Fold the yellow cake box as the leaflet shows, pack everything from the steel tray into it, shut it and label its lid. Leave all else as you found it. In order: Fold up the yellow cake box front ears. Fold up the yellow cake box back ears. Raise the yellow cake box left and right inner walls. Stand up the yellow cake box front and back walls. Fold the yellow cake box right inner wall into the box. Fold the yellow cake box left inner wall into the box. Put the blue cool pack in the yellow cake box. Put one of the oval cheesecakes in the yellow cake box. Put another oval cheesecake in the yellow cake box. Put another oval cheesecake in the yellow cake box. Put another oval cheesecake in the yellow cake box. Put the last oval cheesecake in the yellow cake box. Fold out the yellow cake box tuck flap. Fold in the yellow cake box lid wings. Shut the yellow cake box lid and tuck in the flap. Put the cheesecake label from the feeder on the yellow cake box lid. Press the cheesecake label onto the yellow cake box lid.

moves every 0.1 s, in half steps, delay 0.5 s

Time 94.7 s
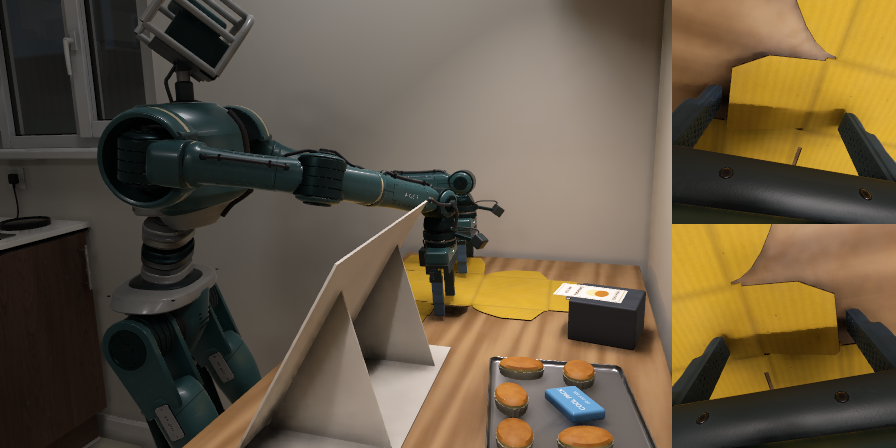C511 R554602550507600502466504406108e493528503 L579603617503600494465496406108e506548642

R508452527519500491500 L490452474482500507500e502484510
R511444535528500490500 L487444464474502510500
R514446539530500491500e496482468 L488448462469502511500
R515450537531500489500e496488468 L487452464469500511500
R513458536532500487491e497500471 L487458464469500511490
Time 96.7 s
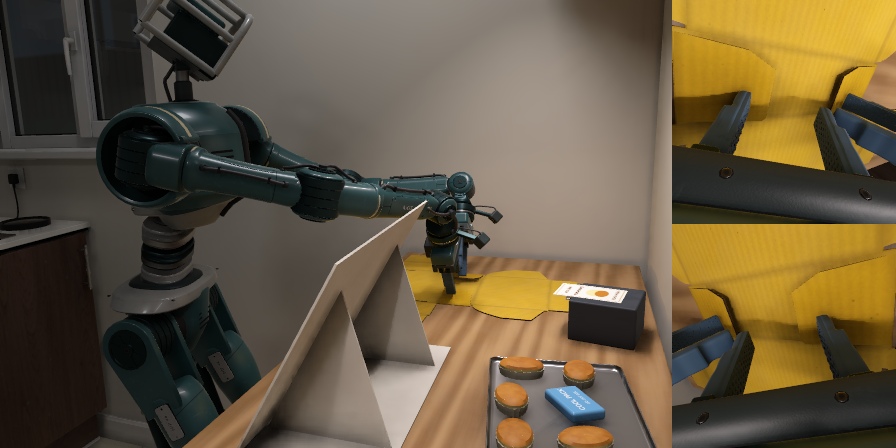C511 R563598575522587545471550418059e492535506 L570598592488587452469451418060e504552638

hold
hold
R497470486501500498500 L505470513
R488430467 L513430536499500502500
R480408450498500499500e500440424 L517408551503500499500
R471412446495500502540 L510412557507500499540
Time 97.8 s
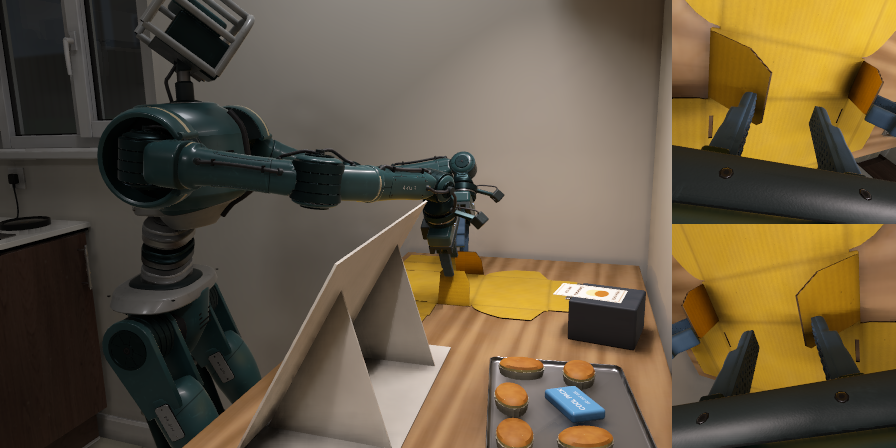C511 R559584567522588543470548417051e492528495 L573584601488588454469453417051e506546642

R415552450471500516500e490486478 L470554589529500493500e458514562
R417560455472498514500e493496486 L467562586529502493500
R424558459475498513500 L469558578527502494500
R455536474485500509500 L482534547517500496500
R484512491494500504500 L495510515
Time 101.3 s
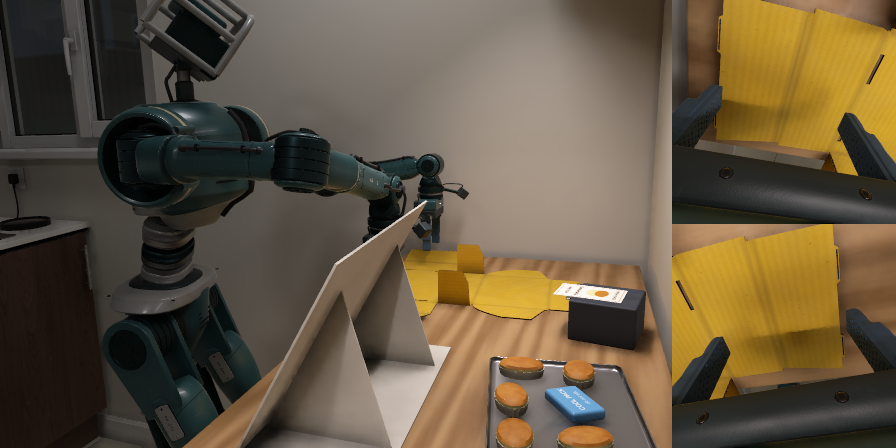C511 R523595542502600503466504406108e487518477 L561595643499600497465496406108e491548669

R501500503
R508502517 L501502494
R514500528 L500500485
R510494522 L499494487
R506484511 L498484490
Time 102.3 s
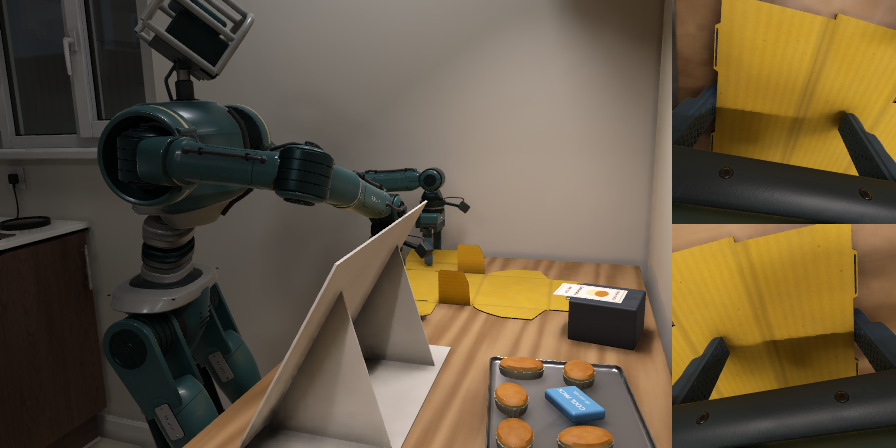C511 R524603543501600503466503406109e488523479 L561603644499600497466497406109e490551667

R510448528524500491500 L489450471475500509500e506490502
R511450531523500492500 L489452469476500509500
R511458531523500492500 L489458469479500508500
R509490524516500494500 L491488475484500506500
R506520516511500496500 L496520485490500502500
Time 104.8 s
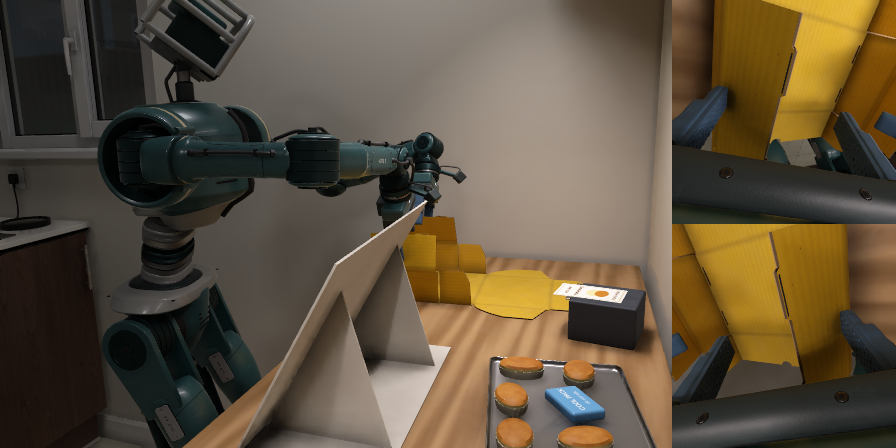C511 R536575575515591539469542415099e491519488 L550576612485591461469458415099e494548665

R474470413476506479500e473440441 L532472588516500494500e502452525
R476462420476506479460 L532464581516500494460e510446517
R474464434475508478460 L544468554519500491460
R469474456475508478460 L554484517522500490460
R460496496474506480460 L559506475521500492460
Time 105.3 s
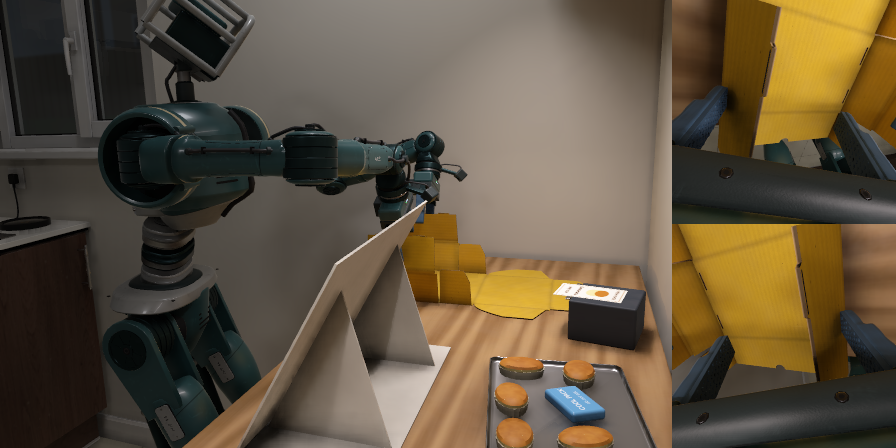C511 R534575569520592534470539413099e490517485 L553575618487592464468462413099e494547666

R453514534474506480460 L561524446520500493460
R448526554475508478460 L560532432518500493460
R446528559475508478500 L559532430517500492468
R445528561475506478500e526500636 L560532428517500492500
R445528561475506478500e515506642 L555530432517500492500
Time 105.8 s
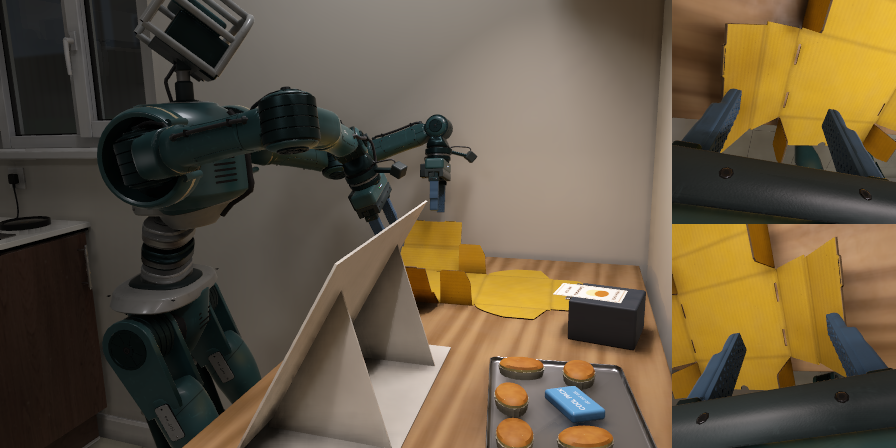C511 R526567552541590511471525408071e484503474 L564568631494598480466479408072e498536666

R446526559476506479500e502518642 L533518458
R448524556478506480500e490526633 L511506485503500497500
R467516536486504487500
R488506512
hold
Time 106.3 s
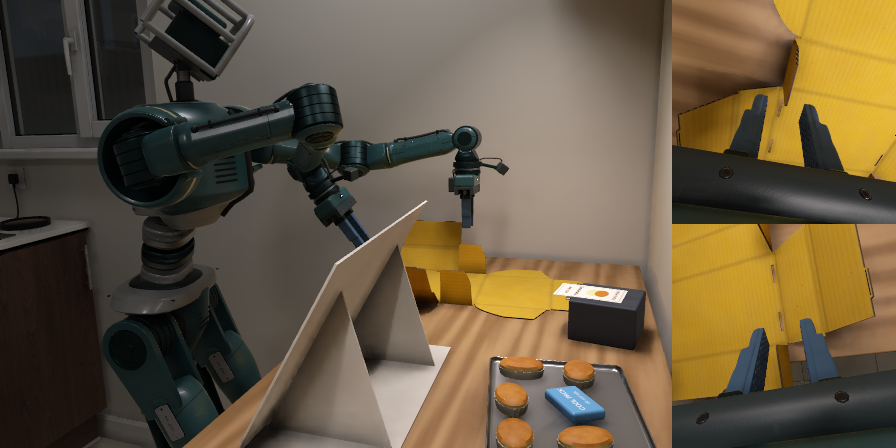C511 R512574567559580487469508405027e492500502 L581576614500600496465497406027e510533643

R501500498
R502504501 L500506500
R508534497498500495500e503530503 L502534501
R514566493497500488500e505574509 L504564500
R514572493495498487500e504594500 L504572502500498500500e499514491
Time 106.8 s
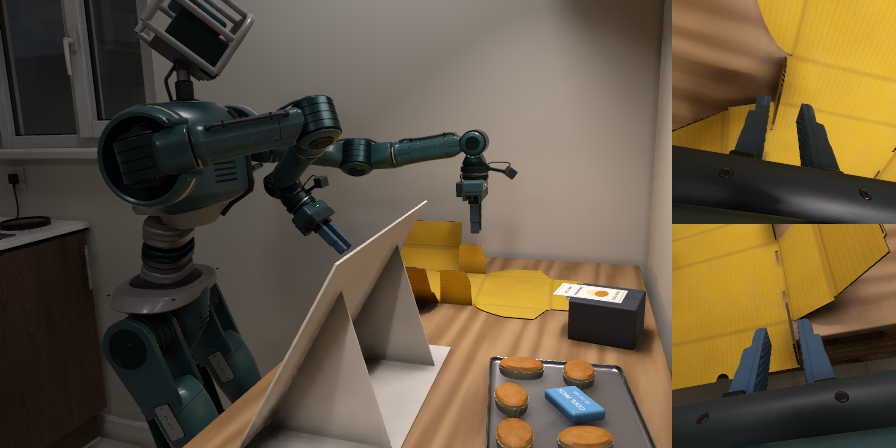C511 R503578577568569475465500406026e491505528 L584578610502600500465500406026e512531635

R511560494494498489500e500586496 L504560502e498518488
R509546495497500492500e497562497 L501544503
R506530496498500495500e497538497 L500530500
R503514497 L502512501
R500504500501500498500
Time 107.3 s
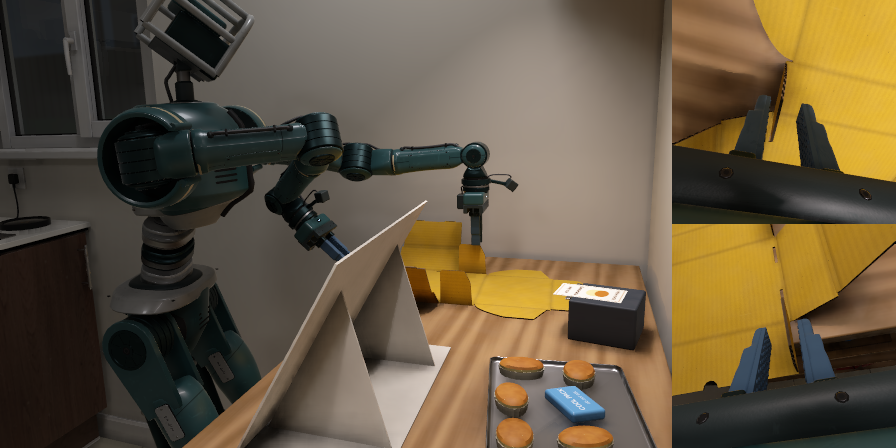C511 R505587576571565474466500406026e492512529 L584587610501600499465500406026e512534634

L500500500
R500500500500500500474 L500500500500500500474
hold
hold
hold
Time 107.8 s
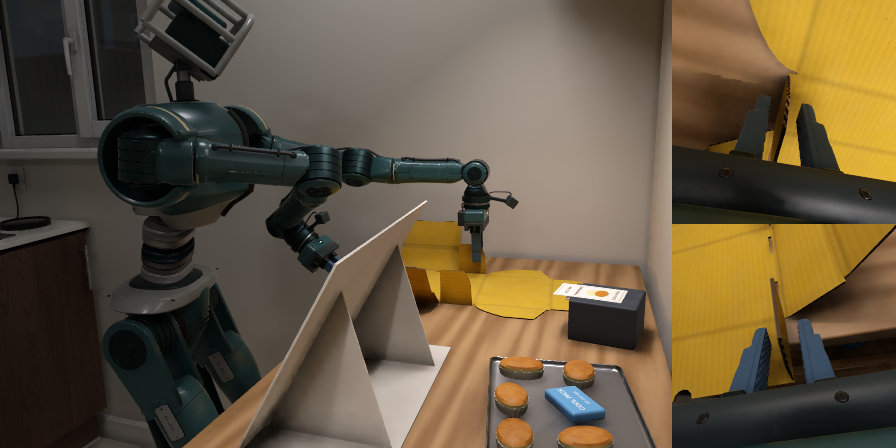C511 R507596575575560473466500406026e491527528 L585596611502600499466500406026e511537631

hold
hold
hold
hold
R503496499503500512500 L499496502496500489500
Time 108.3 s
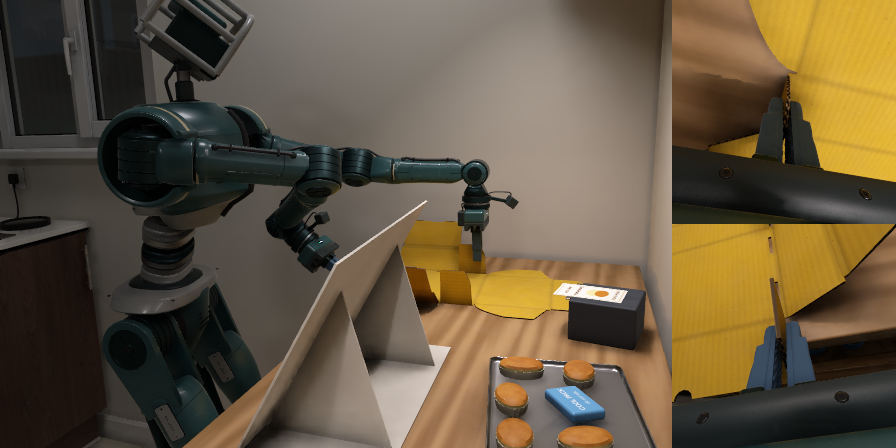C511 R507596575575560473466500406003e491527528 L585596611502600499466500406003e511537631

R505494498509500524500 L496490505492500477500
R508492497511500529500 L492486508489500469500
R511492496511500531500 L491486507488500467500
R511494494511500535500 L491486507487500464500
R511494494513500536500 L489486506486500461500
R511494494513500536500 L488488508486500461500
R513496495513502536500e500496459 L488492508488500462500
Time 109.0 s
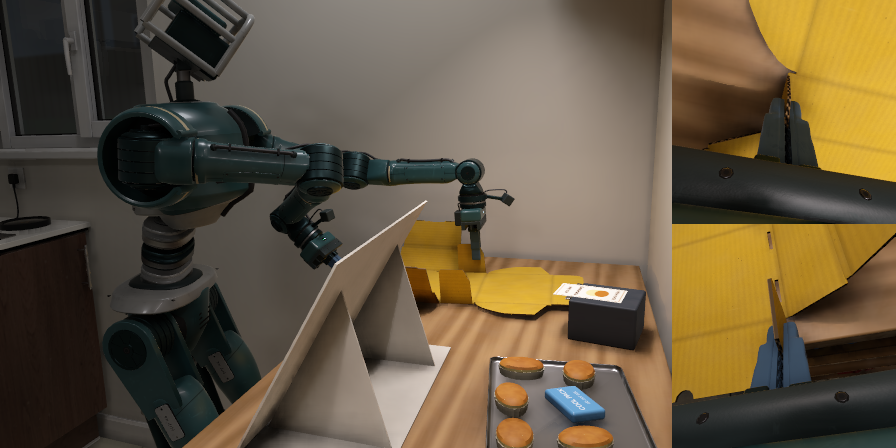C511 R508595575570567475466500406002e493526524 L584595611509600497466500406002e509541640

R513498495513502536500 L483498508489500469500
R514498493513502536500 L481506509495500482500
R516500494513502536500 L476512509
R518502493511502535500 L472516510
R520504493510502533500 L468518508
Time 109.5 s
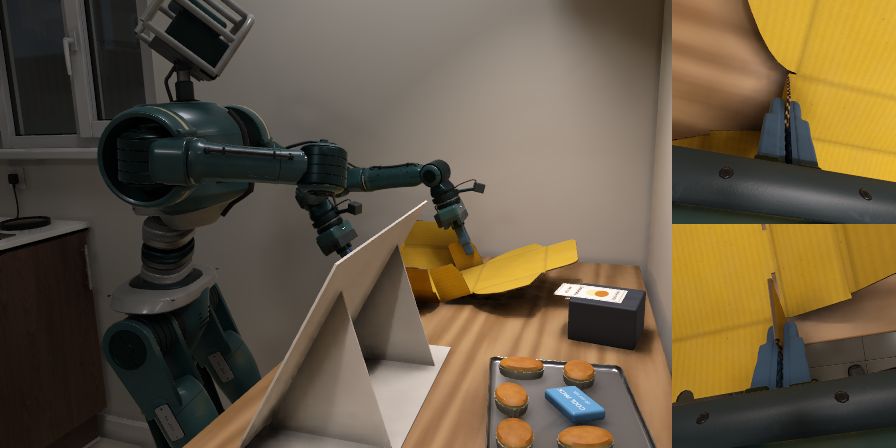C511 R511593573545588484467500406002e494525510 L580592612540590485466500406002e496549662

R523508492511504531500 L465522506
R525512491508506527500 L463526504
R527520492505506519500 L462530501501508509500
R530526491501506509500 L460536502
R530528491 L460542502
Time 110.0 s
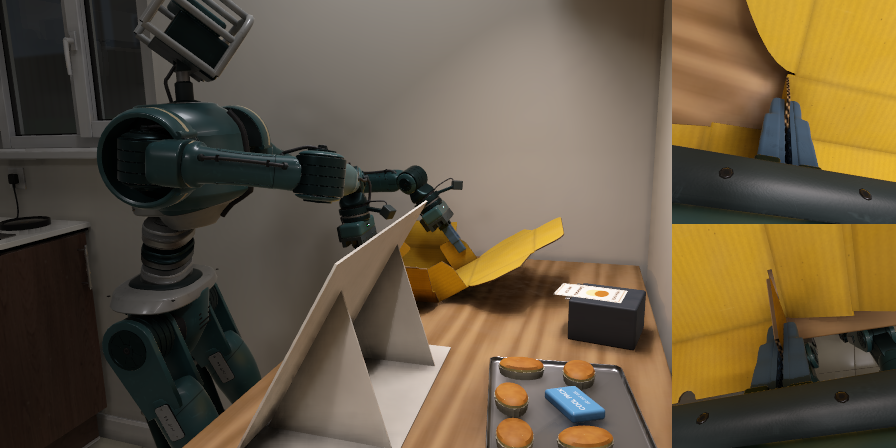C511 R514593572511599497468500405002e493527501 L575591615555582482468501405002e487551672

R530530491 L460546502
R530532491495504496500 L462552501
R528534490 L466554503
R527534492 L469558502
R523532492 L476556500502504505500
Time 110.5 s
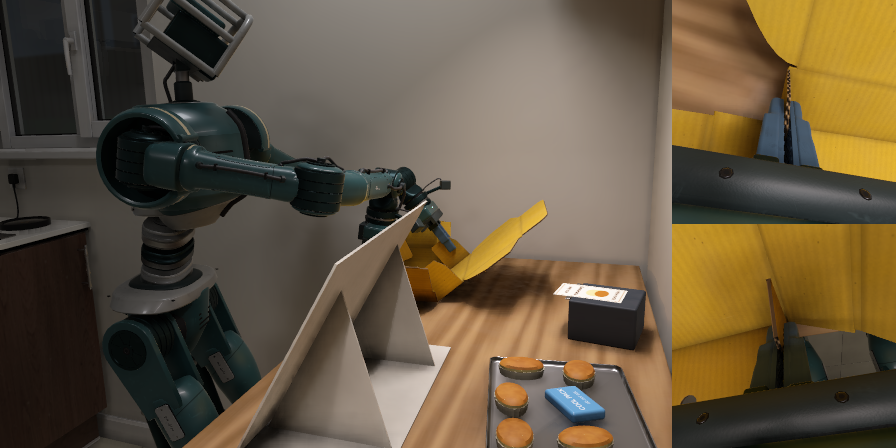C511 R518593570485599506468501405003e492532500 L570591618557580481468501405003e482550677

L482556501497504492500
L490550498495504481500
L494544498492502477500
R511520496 L498536495493504482500
hold
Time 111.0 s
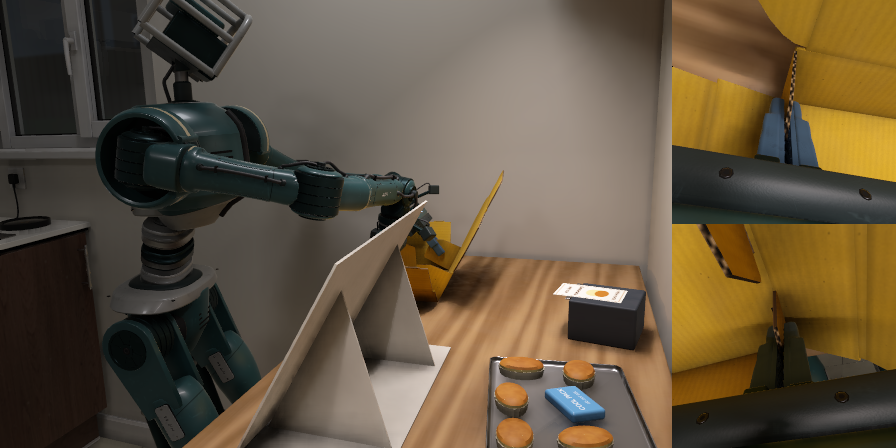C511 R524597569484599505467500406002e492534503 L563594620557580480467500405003e477549681

hold
hold
R509520495498502495520 L496532498500502504500
R509512495 L492534499501502507500
R510472498497500488500e504472486 L489536500502502512500
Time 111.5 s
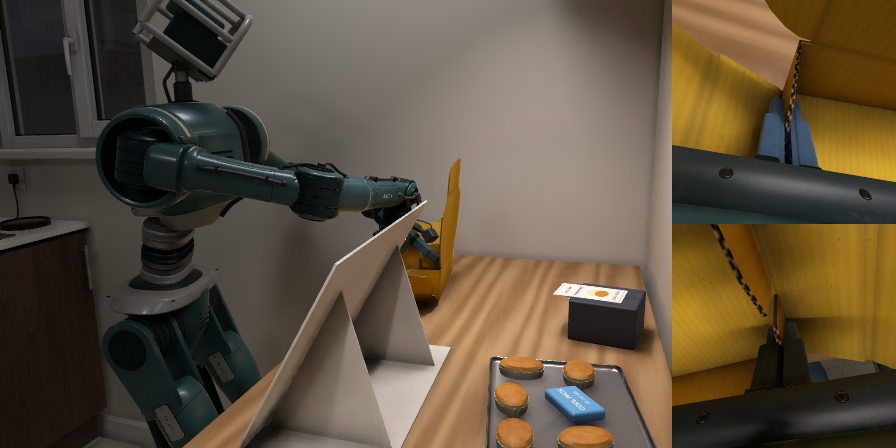C511 R525598569485599506467500406002e492534503 L561598620572564475467500406002e468551685

R509416499498498480500e507440473 L487538499503502514500
R506398485498498475500 L489538500
R509408465498498475500 L489536500502502510500
R508430436498498475500
R505454413497498477478
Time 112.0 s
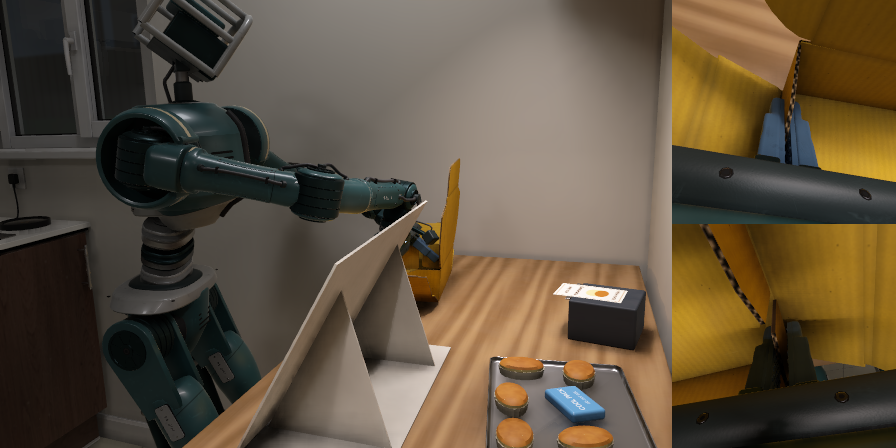C511 R525600568486599505466500406013e492535503 L561598620572565475467500406002e468551685

R499472402496498479500
R493486399498498480500e455484402
R482502401498498480500e445494400
R473516410498498480500e440502411
R480516446498500488500
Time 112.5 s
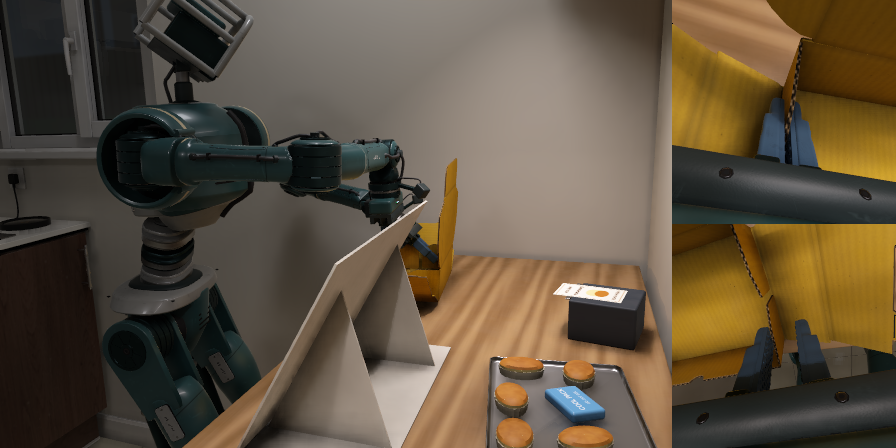C511 R527577560509600503469506405022e491520489 L560598620569568475466500406002e469550685

hold
hold
hold
hold
hold
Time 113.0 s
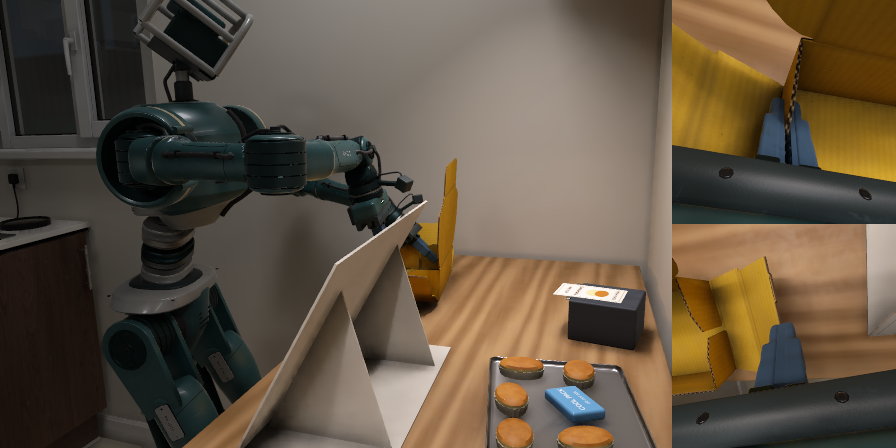C511 R523574533530595502472511405000e478517462 L560598620569568475466500406002e469550685

R504502502
hold
R504504502
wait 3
R503526503506500492500
R504552506513500486500
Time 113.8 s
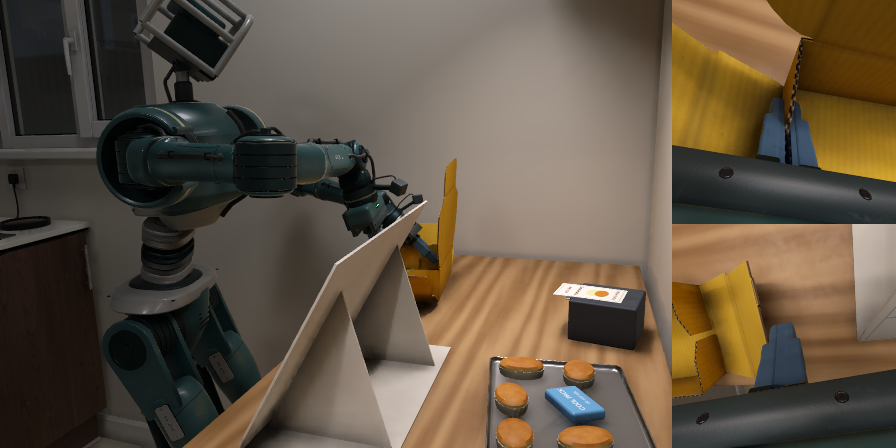C511 R522574531531595502472511405000e476517460 L560598620569568475466500406002e469550685

R504562511516502487500
R507554520519502491500
R512532533525500491500
R514506543532498492514
R515498541534498493509e485518489
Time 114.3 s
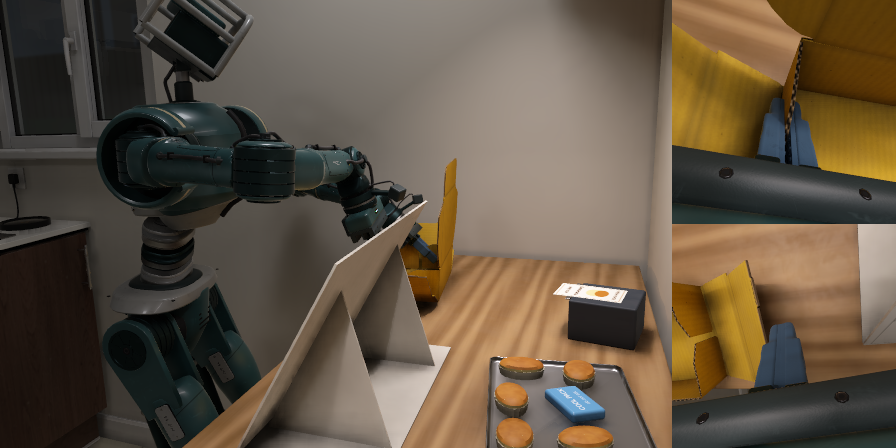C511 R522579531535594505472515405000e476519459 L560598620569568475466500406002e469550685

R513500536534498493517
R511504531535496495500
R511506531536494498521
R513506532530494500500
R512504533525492502516
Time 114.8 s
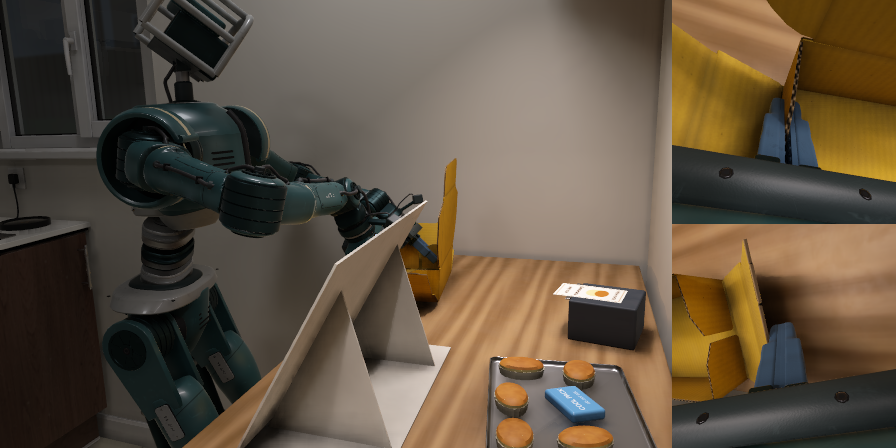C511 R525587539543586526475539412002e471530456 L560598620569568475466500406002e469550685

R515502541523490503500
R516500548520492504516
R518498558515492505500
R522496566509492504506e540502543
R523496569503494503500
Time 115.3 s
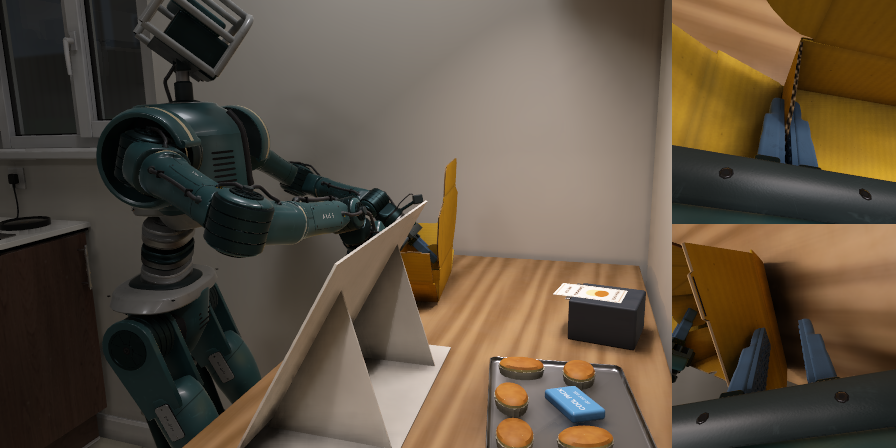C511 R527587547543573553479565427032e466536453 L560598620569568475466500406002e469550685

R520494565498498504500
R514500543487502501500
R511510520475508498500
R508514506468510497500
R508516501465510496496
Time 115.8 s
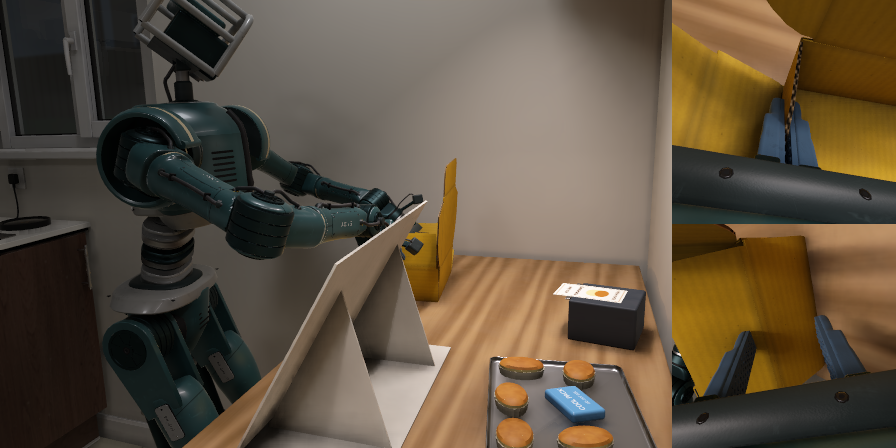C511 R531587563535566566482574436055e473539461 L560598620569568475466500406002e469550685

R508516501465510496500e531472544
R509516499464512498500e530474548
R510514498467510496500e526480550
R507516499467510495496
R507518499466508492500
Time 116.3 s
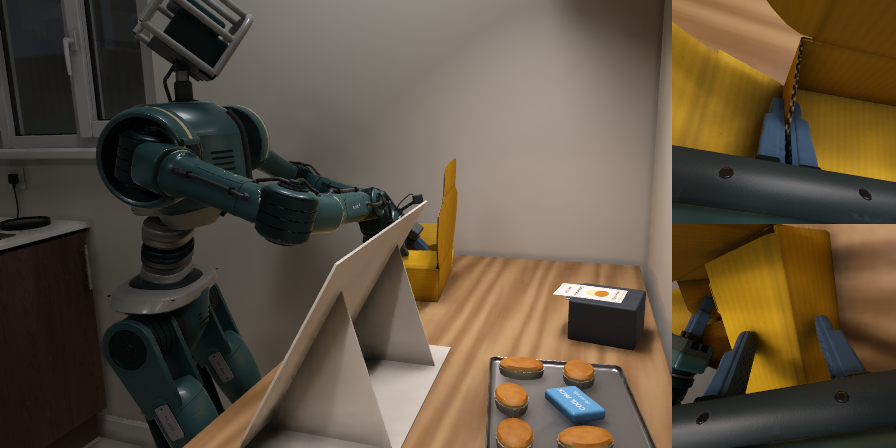C511 R534587570539576552480562424055e482537472 L560599620569568476466500406002e469550685

R505520498466506492497
R505518498466506492500
R505518498466506492500
R505520498467504490500
R505518498469502491496e509492556
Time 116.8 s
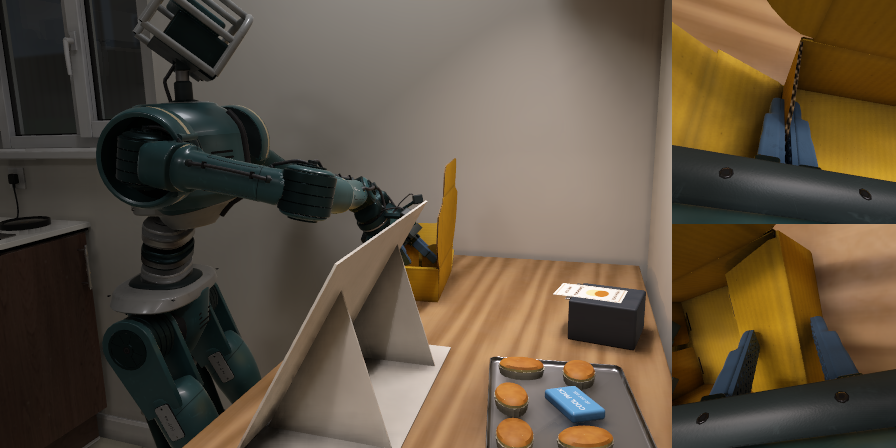C511 R535590570547586522474537411049e489531485 L560599620569568476466500406002e469550685

R502518494470500498500
R499516491473500506493
R499516491475500509500
R500514489477500508464
R498508488487500505500
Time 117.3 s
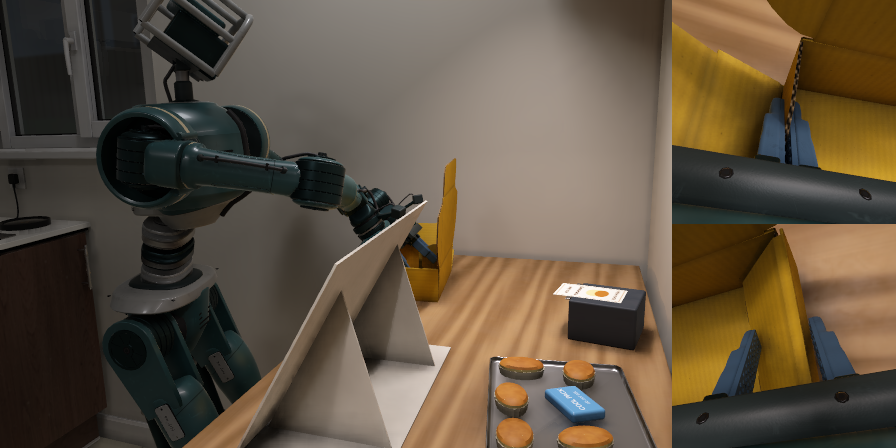C511 R536594570555583493472510404042e493530500 L560599620569568475466500406002e469550685

R497504486
R497506486
R499506491494502504500
R504508502509502499500
R504510502519502495500
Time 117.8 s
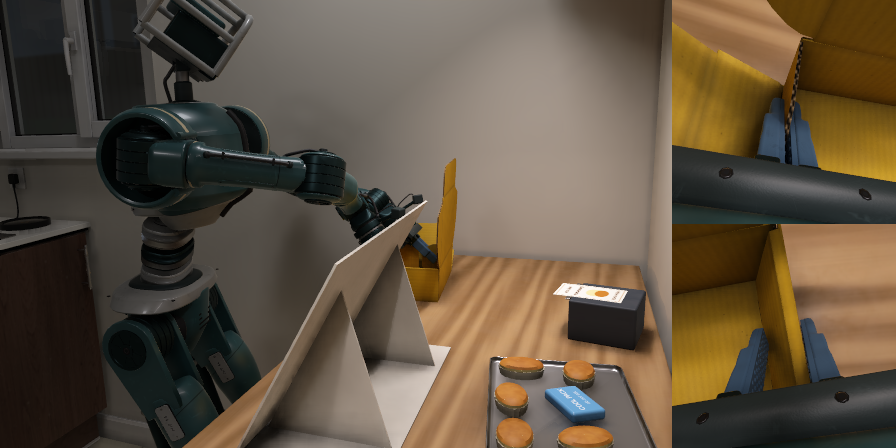C511 R536597567553581475473488405030e494529511 L560599620569568475466500406002e469550685

R504508502512502497500
hold
hold
R503506499501498503500 L496516498499500502500
R503506497 L500502496500500500500
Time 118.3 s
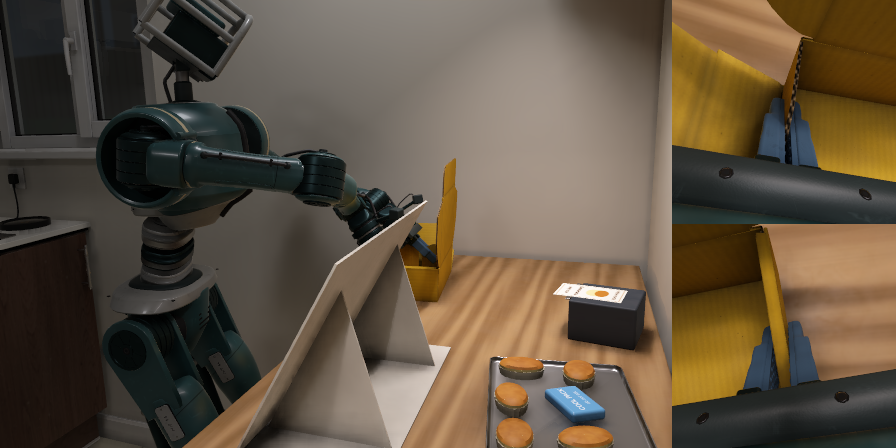C511 R535597566555581482472497404009e493529506 L560599620569568475466500406002e469550685

R502504479501500503500e499492478 L503498477500502500500
R501504457501502503500e497488462 L507500453
R499504441502504501500e494492449 L509500434499504497500
R498504434502504501500e489494439 L508500427499506497500
R500504430501504503500e487492435 L507500424499506497500
R501504431501504503500e485490439 L508500425499506497500
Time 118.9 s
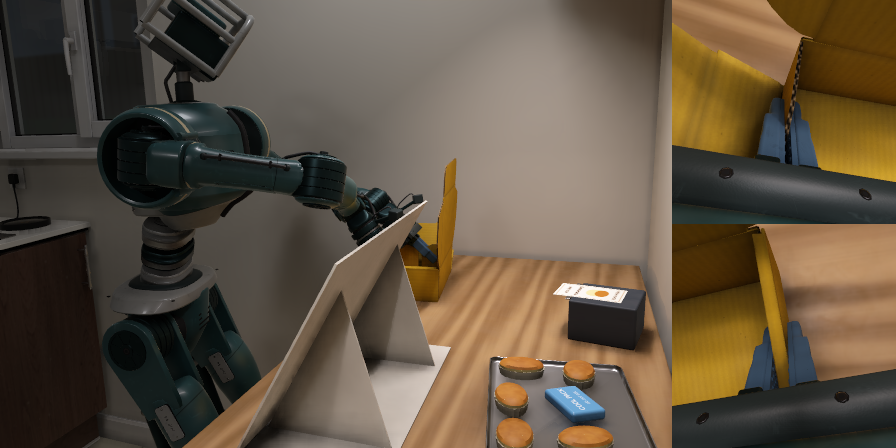C511 R536597565556581483472499404009e493529504 L560598620569569476467500406002e469550685

R500504439e485492448 L507502433499506497500e528520460
R499504452501504503500e485498459 L504502445
R498504473e491500476 L503500468498504499500
Re497500492
hold
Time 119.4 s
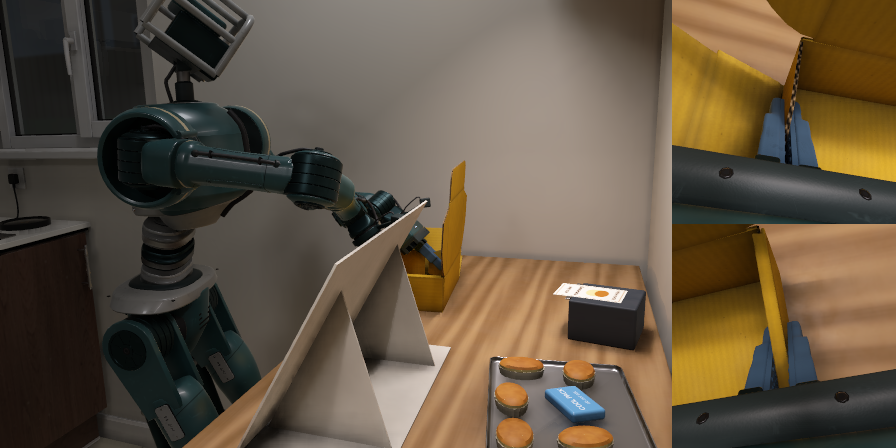C511 R536597548555581481468500405009e491527490 L562598601568569474463501407002e476559675

hold
hold
R504514502502500501508
R504522502 L501500498
R504522502
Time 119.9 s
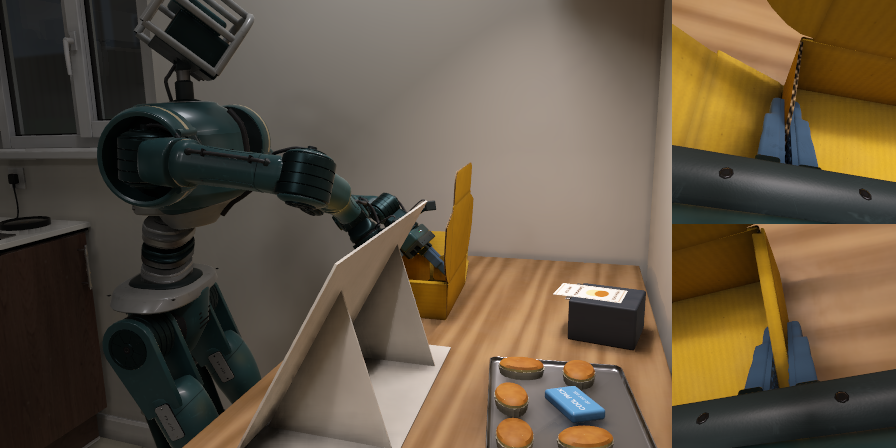C511 R536597539555581480466499406009e489525482 L563598592567569472461500408002e482561668

R501514503
R501526503 L501500498
R501538503
R501534503
L503500497499502497520
hold
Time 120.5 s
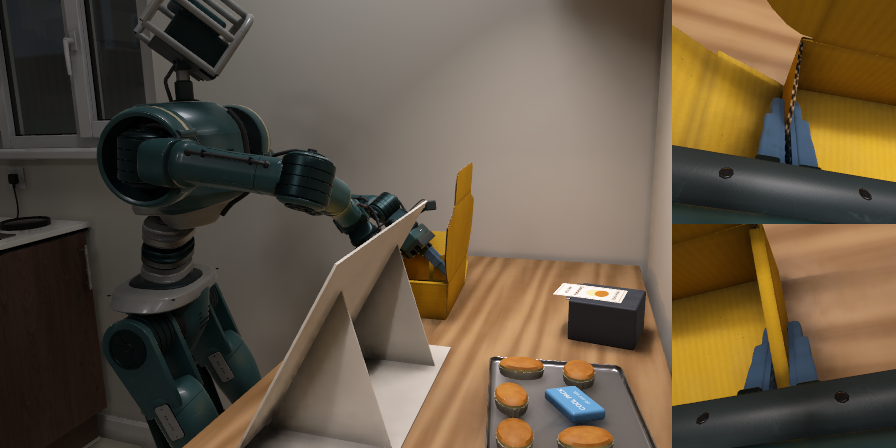C511 R536599539554582480466499406009e489526482 L563598592566569472461500408002e482561668

L503502499
hold
L504496502499500502500
L502466501503498514500
L499432502506498527500
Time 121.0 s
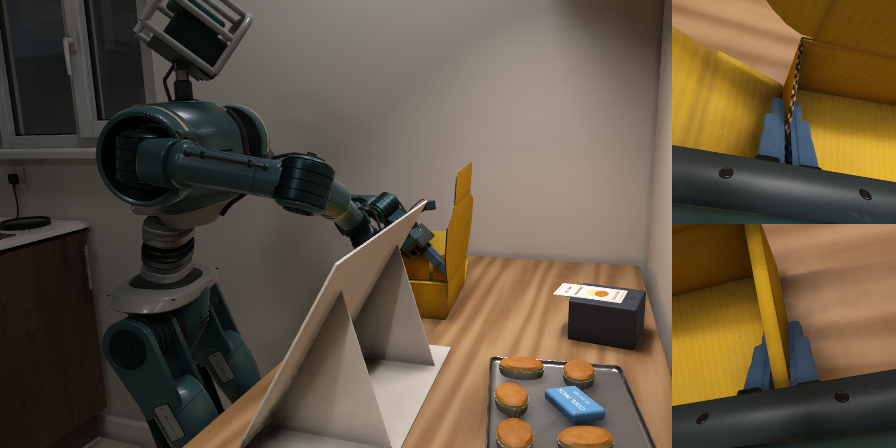C511 R536600539553583481466500406010e488528482 L563598592567569472461500408007e482561667

L498420506507500534500
L497428516507500534500
L502440536509500534500
L505454554509500534478
L508468571507500534500
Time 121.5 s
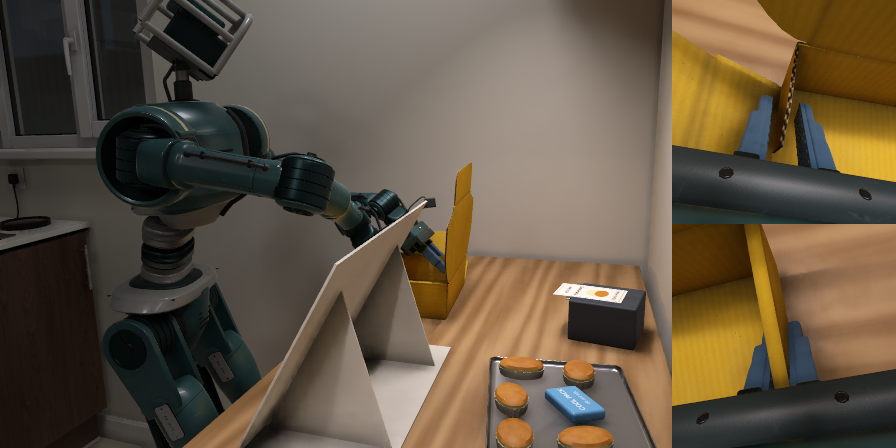C511 R536600539553583481466500406009e488528482 L563595592565571472461500408022e483560668

L510478583507500534500
L511490590507500534500
L514498589507500534500
L518510589509500534500
L520520580508500532500
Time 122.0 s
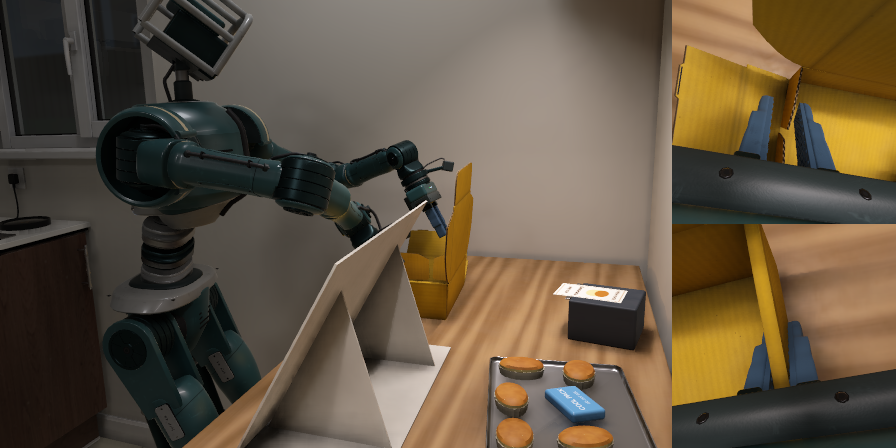C511 R536600539553583481466500406009e488528482 L562576600540589479463495407017e493548666

L514516548505500518500
L506508516
L504504502502498501500
hold
hold
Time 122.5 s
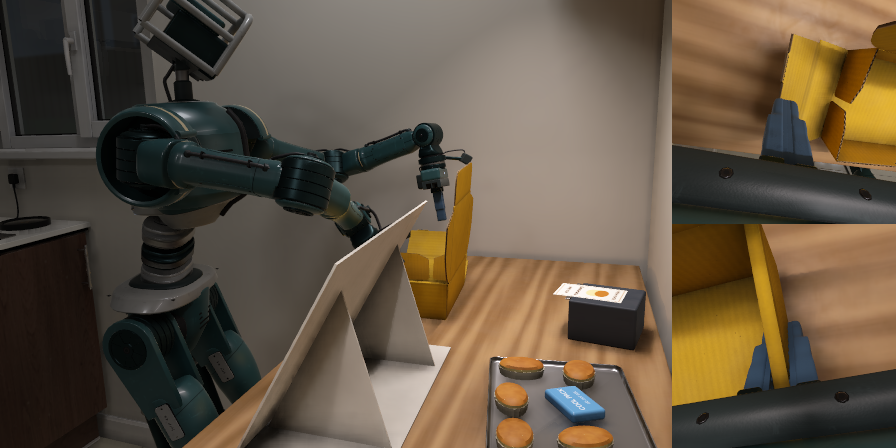C511 R536600539553583481466500406009e488528482 L565573624509599486465490407000e497540666

hold
hold
L505504498
L507506499
hold
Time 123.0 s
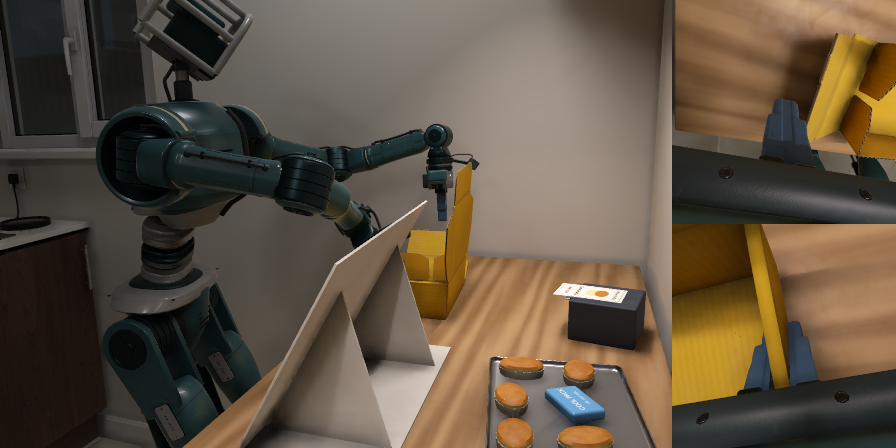C511 R536600539553583481466500406009e488528482 L566574630501599488467489406000e499538665

L506504501
L504504500
hold
L501510498497500501500
L496532494491500501500
L491550490484498502500
L492558483480498507500
